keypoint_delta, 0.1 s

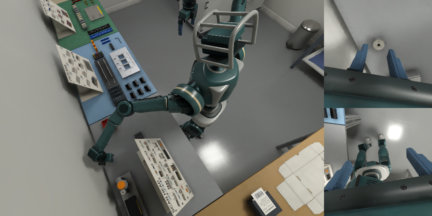R 116 652 849, 0 100 0, 66 0 75, 110. L -402 1085 159, 1 100 -1, 100 -1 -3, 40. Base. Camera 2004, -4 90 44, 100 5 0

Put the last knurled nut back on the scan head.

R500500500 L501504500499499500499499500 B500500500
